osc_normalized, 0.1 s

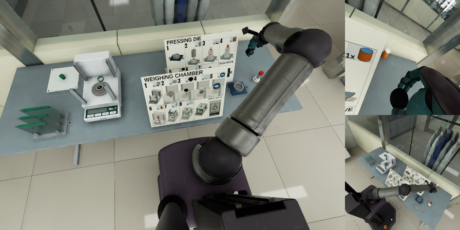R 648 -416 179, 0 0 -100, 88 -47 0, 39, tips 15 19 124, 24 72 125, 6 73 125, -10 42 56, -22 42 51. Base. Camera 3 141 846, 42 -7 -91, -16 -99 0

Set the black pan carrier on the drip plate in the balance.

[-0.006, 0.114, 0.118, 0.000, 0.006, 0.018, 0.50, 0.000, 0.000, 0.000, 0.000, 0.000, 0.000, 0.000, 0.000, 0.000, 0.000, 0.000, 0.000, 0.000, 0.000, 0.000, 0.000, 0.000, 0.000]
